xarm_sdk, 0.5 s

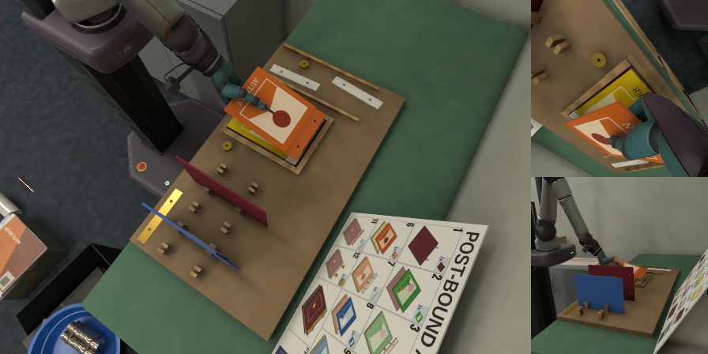R 499 24 93, 97 15 -19, -19 -3 -98, 1, tips 15 38 124, 20 53 125, 5 54 125, -12 53 122, -27 52 109. Base. Camera 741 -293 702, -21 27 -94, 84 53 -4
arm.set_servo_cartesian([498.8, 23.9, 93.4, -101.2, 0.3, -81.0])
arm.set_gripper_position(6)
arm.move_thumb(14.9, 37.6, 124.4)
arm.move_index(20.1, 52.7, 125.4)
arm.move_middle(4.6, 53.8, 124.5)
arm.move_ring(-12.2, 52.6, 122.0)
arm.move_little(-27.4, 51.5, 108.7)
base.move(0.0, 0.0, 0.0)

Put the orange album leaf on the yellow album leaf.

arm.set_servo_cartesian([498.1, 23.9, 73.7, -101.6, 0.7, -81.0])
arm.set_gripper_position(0)
arm.move_thumb(16.2, 51.2, 119.5)
arm.move_index(19.7, 42.6, 121.2)
arm.move_middle(3.6, 53.8, 124.5)
arm.move_ring(-12.5, 51.4, 121.2)
arm.move_little(-28.0, 51.5, 108.9)
base.move(0.0, 0.1, 0.0)
